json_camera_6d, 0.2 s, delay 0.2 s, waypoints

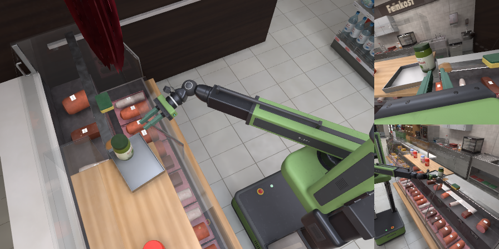R -188 -1 1230, -78 62 -1, -57 -71 42, 24. Camera 2312, -2 -49 -87
{"arm": {"position": [-0.188, -0.001, 1.230], "rotation": [-0.259, -0.331, -0.907, -0.569, -0.707, 0.421], "gripper": 0.024}}

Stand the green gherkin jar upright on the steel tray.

{"arm": {"position": [-0.231, 0.032, 1.233], "rotation": [-0.314, -0.285, -0.906, -0.569, -0.707, 0.419], "gripper": 0.024}}
